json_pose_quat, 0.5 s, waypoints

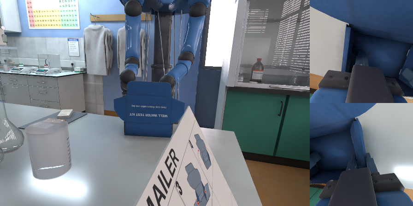R 540 -192 833, 20 8 -98, -9 -99 -10, 30. L 580 -28 818, 27 -6 -96, -9 -100 4, 0. Base. Camera 1396 -112 1167, -96 4 -26, 4 100 3
{"right": {"position": [0.540, -0.192, 0.833], "rotation": [0.044, -0.993, 0.050, -0.100], "gripper": 0.030}, "left": {"position": [0.580, -0.028, 0.818], "rotation": [0.024, 0.989, -0.043, 0.138], "gripper": 0.000}, "base": [0.000, 0.000, 0.000]}

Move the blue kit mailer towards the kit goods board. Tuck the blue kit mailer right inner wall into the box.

{"right": {"position": [0.542, -0.193, 0.827], "rotation": [0.000, -0.995, 0.047, -0.088]}, "left": {"position": [0.579, -0.027, 0.809], "rotation": [0.021, 0.989, -0.042, 0.138]}}
